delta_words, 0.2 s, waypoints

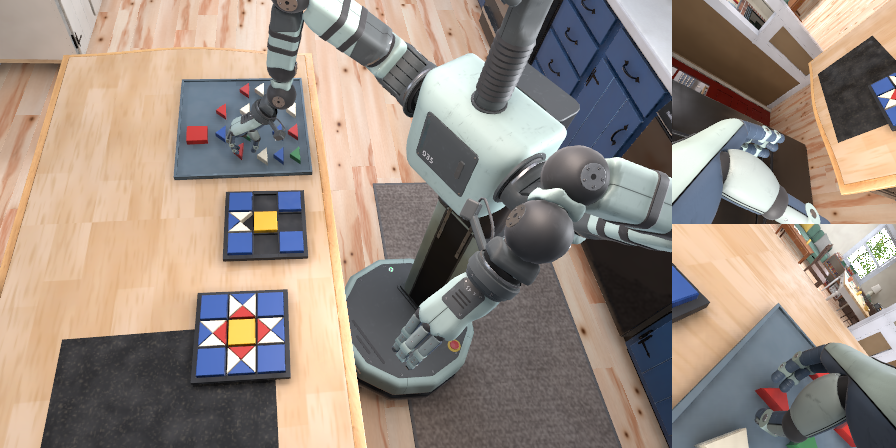R -163 974 893, 0 100 -1, -100 0 -4, 29, tips 13 19 104, 20 60 106, 5 60 105, -8 34 55. L 173 609 252, 1 100 0, 82 0 57, 81, tips 13 10 103, 18 -89 104, 3 -89 105, -11 -90 102. Base. Camera 1021, 7 82 56, 100 -8 0

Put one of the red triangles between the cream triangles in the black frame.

R left 10 away 8 tipaway 0 open 2t500499501i500500500m500501500r500500500 L right 1 up 5 tipleft 1 B500500500
